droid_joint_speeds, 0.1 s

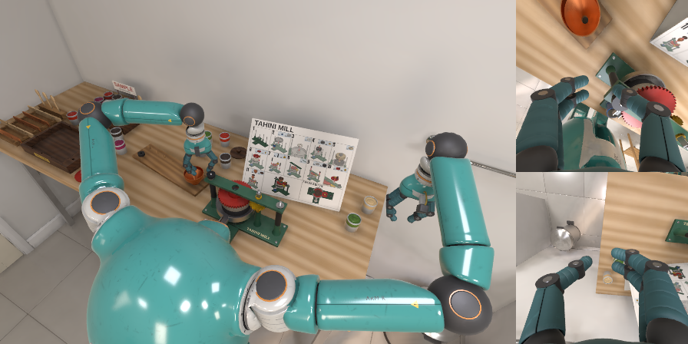R joints 103 98 -65 93 109 -111 -76, 399 -450 313, 0 0 -100, -15 99 0, 27, tips 0 -23 146, 12 21 146, -12 22 147. L joints 103 76 -70 121 -72 92 13, 382 200 198, 1 0 -100, 55 -83 1, 34, tips 0 24 145, 12 -27 147, -12 -27 146. Torso joints 469. Base. Camera -187 -289 926, 64 30 -71, 45 -89 3

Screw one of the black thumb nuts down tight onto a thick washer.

[0.00, 0.00, 0.00, 0.00, 0.00, 0.00, 0.00, 0.78, 0.000, 0.000, 0.000, 0.000, 0.000, 0.000, 0.000, 0.000, 0.000, 0.00, 0.00, 0.00, 0.00, 0.00, 0.00, 0.00, 0.66, 0.000, 0.000, 0.000, 0.000, 0.000, 0.000, 0.000, 0.000, 0.000, 0.000, 0.000, 0.000, 0.00]
